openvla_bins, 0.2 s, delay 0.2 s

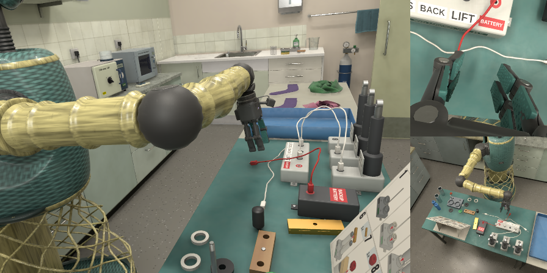R 183 21 997, 30 92 25, -42 36 -83, 54. Camera 519, -9 -93 -36

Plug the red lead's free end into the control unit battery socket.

130 132 144 141 126 151 123
